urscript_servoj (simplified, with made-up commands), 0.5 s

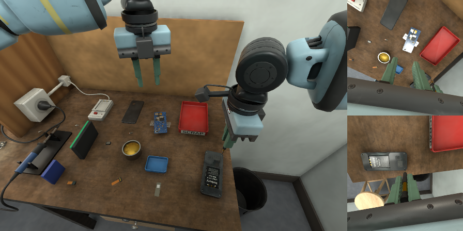R joints 149 27 -110 107 108 -76 159, 485 -97 86, 0 0 -100, 100 9 0, 12. L joints 143 25 -88 82 104 -101 79, 567 122 196, 0 0 -100, 35 -94 0, 32. Torso joints 268. Base. Head 8 45. Camera 236 11 411, 70 10 -71, 14 -99 0
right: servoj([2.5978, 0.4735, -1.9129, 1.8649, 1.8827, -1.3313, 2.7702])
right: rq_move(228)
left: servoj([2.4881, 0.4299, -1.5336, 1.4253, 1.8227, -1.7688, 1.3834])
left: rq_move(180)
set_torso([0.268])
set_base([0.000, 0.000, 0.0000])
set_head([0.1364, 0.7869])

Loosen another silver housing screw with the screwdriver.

right: servoj([2.5435, 0.4874, -1.8805, 1.8756, 1.8321, -1.3487, 2.0990])
right: rq_move(255)
left: servoj([2.4890, 0.4285, -1.5334, 1.4224, 1.8230, -1.7698, 1.3822])
